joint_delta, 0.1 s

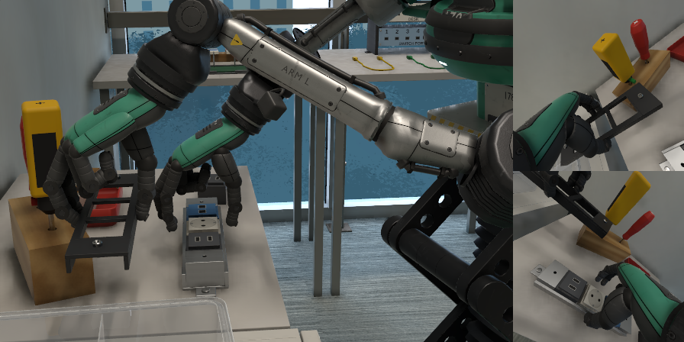R joints 52 27 -68 112 16 -97 80, 470 -40 50, 0 0 -100, 97 -24 0, 64, tips 15 7 125, 23 86 126, 6 86 125, -10 41 66, -22 39 60. L joints 51 21 -34 91 30 -83 20, 607 108 132, -1 0 -100, -97 24 0, 51, tips 15 -14 124, 24 -80 125, 6 -80 126, -10 -43 56, -22 -42 51. Torso joints 259. Base. Camera 690 822 394, -31 -90 -30, -94 33 -1

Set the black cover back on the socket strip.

R520508532533532462477500t500500500i500500500m500500500r500500500l500500500 L500500500500500500500485t501479496i499510499m500511498r500501501l501501501 B500500500
